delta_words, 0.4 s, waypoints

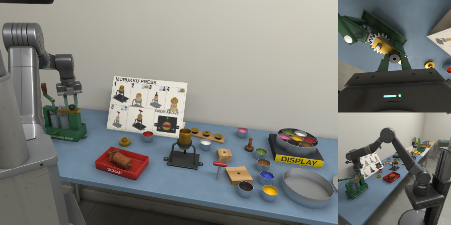R -467 538 1149, 0 100 0, 89 0 45, 31. Base. Camera 1533, 1 43 90, 100 -3 0

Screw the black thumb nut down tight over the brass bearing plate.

R right 0 ccw 36 open 15 B500500500
